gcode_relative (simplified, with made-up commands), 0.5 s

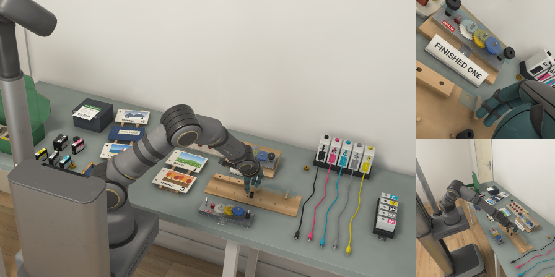R 458 -308 55, 0 1 -100, 96 -29 0, 32, tips 13 17 104, 20 62 106, 5 61 105. Base. Camera -894 -551 1166, 79 24 -56, 33 -94 7

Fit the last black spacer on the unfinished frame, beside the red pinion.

G91 G1 X5.5 Y-3.7 Z-22.1 A-0.5 B0.1 C0.0 S23.6
M100 (thumb) 0.0 3.0 0.2
M100 (index) 0.0 -3.2 0.0
M100 (middle) 0.1 -3.0 -0.3
